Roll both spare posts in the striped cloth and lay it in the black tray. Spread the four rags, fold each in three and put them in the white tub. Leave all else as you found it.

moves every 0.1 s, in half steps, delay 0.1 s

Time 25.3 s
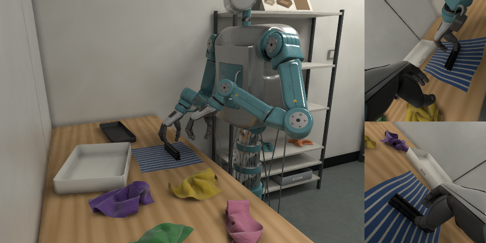C517 R483613560500600499408500461036t515521624i521572626m504573626e529582638 L514596520500600500600500495035t515477624i521428625m504427625e593571476

R506496530e499496528 L494530530500484500500t499500500i500499500m500499500
R508500542502502500500t501503500i500497500m500499500e504494542 L494532530500484500500t500496499i500502500m500501500
R509502552t500501500i500499500 L496532532500484500500t500502500m500501500
R513502557t500502500i500498500 L498532530500484500500t500500501i500503500m500504500
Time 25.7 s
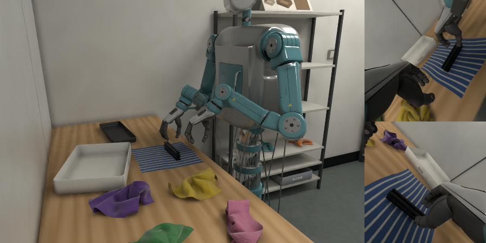C517 R484612566500600500408500462034t515522624i521571626m504572626e530581643 L513602526500600500600500506031t515474624i521429625m504427625e593576485

R515502561m500498500 L498534530498484500500t500501501
R517504559t500502500i500498500 L498534532498482500500t500497500m499500500
R517504555t501506499i500495499m500497499 L498534534500482500500t500500499m500501500
R517508549t500501500i500499500m500499500 L498534534500484500500t500501500
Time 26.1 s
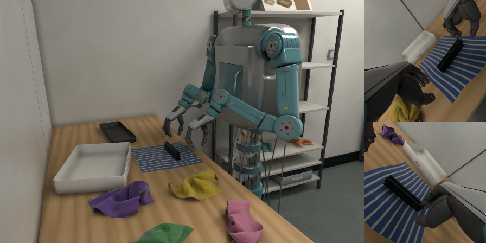C517 R487612579500600500408500462030t515524624i521569626m504570626e534579656 L512609532500600500598500518028t515474624i521432625m504430625e593580495

R516512543i500501500 L498534534500484500500m500502500
R518522537500500500500 L500534532500484500500
R518532531 L501534526500484500500
R515538523 L501532518500486502500
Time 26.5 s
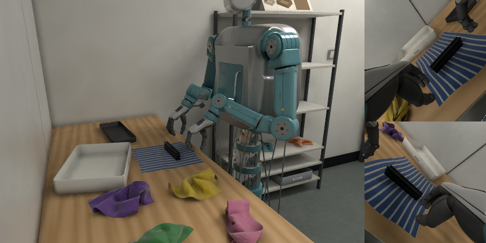C517 R491615588500600500408500462028t515526624i521568625m504569626e538574666 L512617539501600500596499529028t515475624i521432625m504431625e594583504

R509538516 L501532510500488502500
R504536508 L500530502
R502534502 L500528500500498500500e498500496
R500528500 L500524500
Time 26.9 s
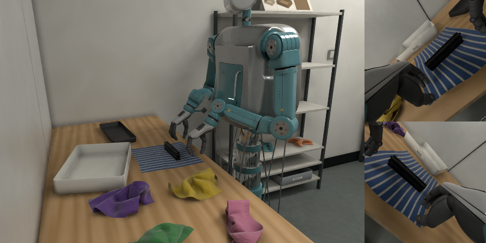C517 R493623591500600500408500462028t515525624i521568625m504569626e542573670 L512623542500600500593500537028t515475624i521432625m504432625e595583509

R500518500 L500518500
R500512500 L500512500
R500510500 L500510500
R500508500 L500508500
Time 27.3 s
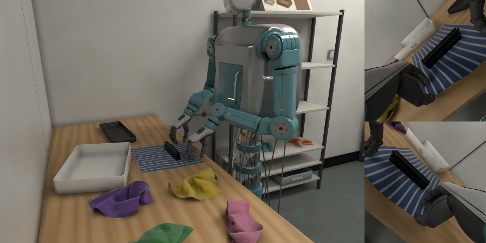C517 R493627591500600500408500462028t515525624i521568625m504569626e542573669 L512627542500600500593500537028t515475624i521432625m504432625e595583508

hold
hold
hold
R500502500 L500502500
R500506500e494498502 L500506500
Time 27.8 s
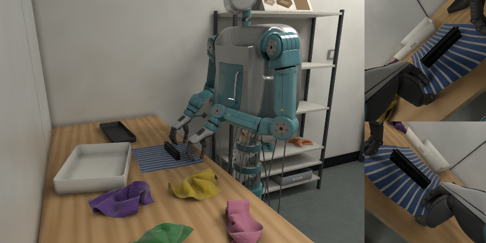C517 R493628591500600500408500462028t515525624i521568625m504569626e543573669 L512628542500600500593500537028t515475624i521432625m504432625e595583508

hold
R498502500
hold
Rm499500500 Lt500499500
hold
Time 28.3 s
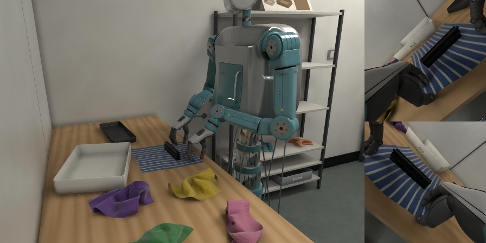C517 R493629591500600500408500462028t515525624i521568625m504568625e542573669 L512629542500600500593500537028t515475624i521432625m504432625e595583508

R500502500t500502500i500498500m500499500 Lt500498499
R500504500t500507498i500496499m500498499 L500504500t501493499i500503500m500501500
Rt501513497i500492498m500496499 Lt501487497i500507498m500503499
Rt501517495i499489497m500494498 L500504500t502481495i500512497m500506499
Rt501513496 Lt501483494i500512496m500507498
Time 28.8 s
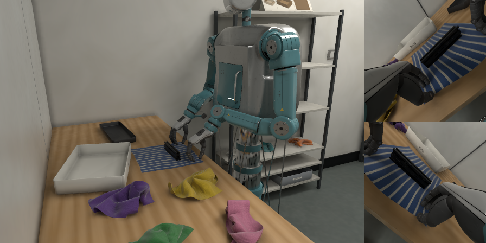C517 R493629591500600500408500462015t516534622i521563624m504565624e542573669 L512629542500600500593500537017t516466623i521436624m504433624e595583508

Rt501508498m500496499 Lt501490497i500507498
Ri500497500
Rm500498500 Lt500498500i499503500m500502500
R500500500t500502499i500497499m500498500 L500500500t500496499i499505499m500502500
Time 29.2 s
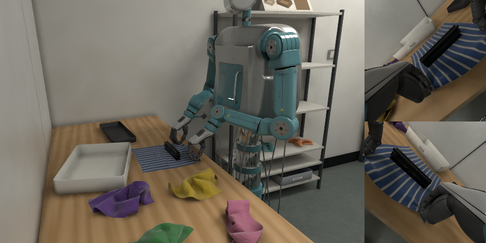C517 R493629591500600500408500462000t517544620i520557623m504561623e542573669 L512629542500600500593500537001t517456620i521442622m504439623e595583508

Rt500502500i500497499m500497500 Lt500495499m500503500
Rt500504499i500496499 Lt501493498i500507498m500503500
Rt500505499i500495499m500497500 Lt501492498m500503500
Rt501508497i500493498m500496499 Lt501490496i500510497m500503499
Lt501488495m500504499
